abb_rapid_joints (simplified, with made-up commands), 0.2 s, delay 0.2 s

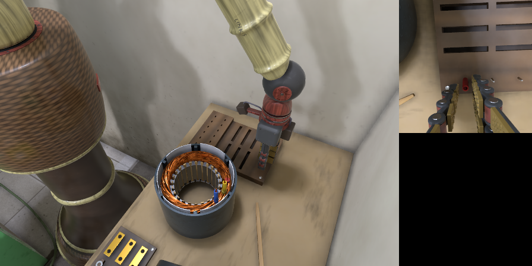R joints 32 51 37 58 1 33 15, 609 -348 63, 1 0 -100, 73 68 0, 20. Torso joints 391. Camera 335 -710 684, 16 63 -76, 95 -29 -4
MoveAbsJ [31.6,50.7,37.5,58.3,0.8,32.6,14.5], v10, fine, tool0;
g_MoveTo 20.0;
Set_torso [391.0];

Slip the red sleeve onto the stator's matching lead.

MoveAbsJ [31.6,50.6,37.5,58.3,0.9,32.5,14.5], v10, fine, tool0;
g_MoveTo 0.0;
